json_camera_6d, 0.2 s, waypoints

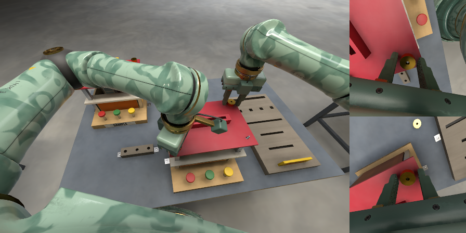R 205 -53 485, 0 60 80, 99 8 -6, 37. L 7 83 384, 0 60 80, -44 72 -53, 37. Base. Camera 583, 0 -60 -80
{"right": {"position": [0.205, -0.053, 0.485], "rotation": [0.101, -0.796, 0.597, 0.995, 0.080, -0.061], "gripper": 0.037}, "left": {"position": [0.007, 0.083, 0.384], "rotation": [0.897, 0.355, -0.265, -0.443, 0.721, -0.534], "gripper": 0.037}, "base": [0.000, 0.000, 0.000]}

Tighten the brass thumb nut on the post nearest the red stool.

{"right": {"position": [0.205, -0.054, 0.485], "rotation": [-0.332, -0.755, 0.565, 0.943, -0.267, 0.198], "gripper": 0.037}, "left": {"position": [0.008, 0.083, 0.383], "rotation": [0.919, 0.316, -0.238, -0.395, 0.736, -0.550], "gripper": 0.037}, "base": [0.000, 0.000, 0.000]}
